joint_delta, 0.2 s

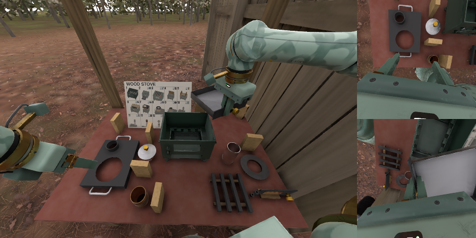R joints 131 59 -110 115 142 -111 -11, 440 -286 324, 0 -2 -100, 98 18 0, 6. L joints 101 61 -79 140 116 -102 82, 403 194 293, 30 -16 -94, -48 -88 0, 85. Torso joints 278. Base. Head -17 43. Camera 170 -25 598, 70 -22 -68, -30 -96 0

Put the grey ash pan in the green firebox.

R517469484589483568624494 L497501499500497502499500 T501 B500500500
